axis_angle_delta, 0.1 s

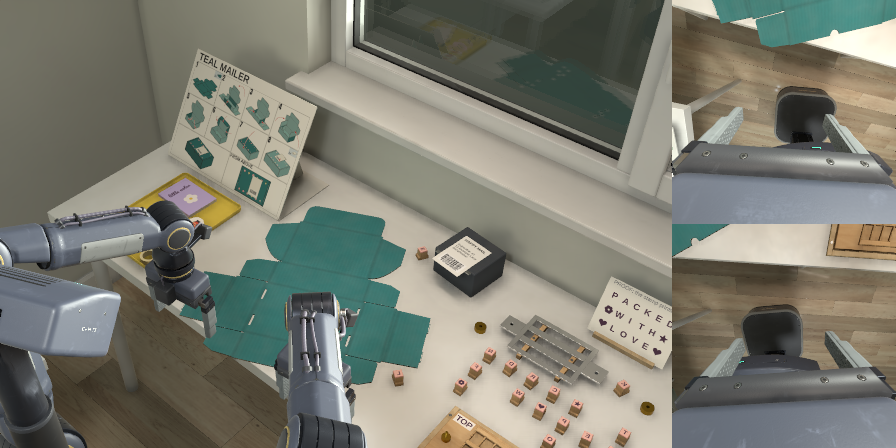R 356 -117 228, 0 0 -100, 0 -100 0, 110. L 397 199 219, 0 0 -100, 0 -100 0, 110. Base. Camera -301 -579 1343, 63 40 -66, 54 -84 0

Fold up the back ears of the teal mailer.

right position: 0.2 0.0 -0.1; rotation: -0.19 0.98 0.04 0.2
left position: 0.2 0.0 -0.1; rotation: -0.07 0.99 -0.10 0.2
base: 4.3 0.0 3.7
